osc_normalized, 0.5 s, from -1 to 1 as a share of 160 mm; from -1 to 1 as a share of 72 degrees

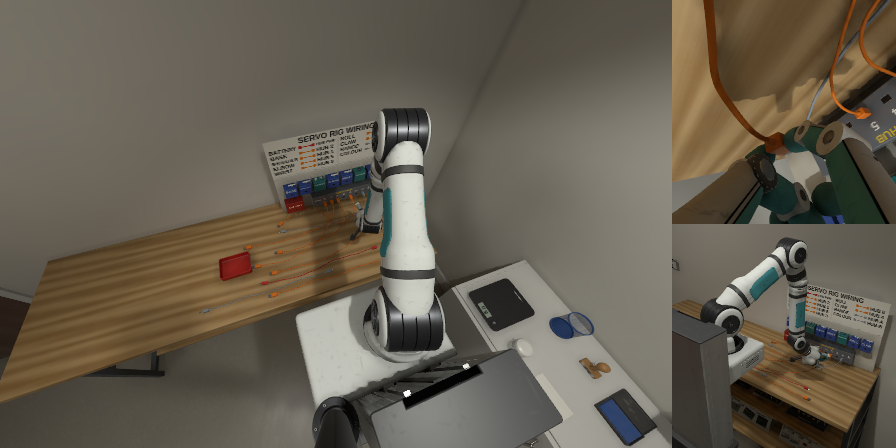R 559 -176 82, 60 -27 -75, 69 -31 66, 38, tips 0 28 100, 11 -2 145, 16 22 108, -15 20 107, -15 -3 147. Camera 10 162 950, 53 -18 -83, -33 -95 0

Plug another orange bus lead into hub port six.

[0.646, -0.152, -0.103, 0.001, -0.003, 0.275, 0.52, 0.000, 0.000, 0.000, 0.000, 0.000, 0.000, 0.000, 0.000, 0.000, 0.000, 0.000, 0.000, 0.000, 0.000, 0.000]
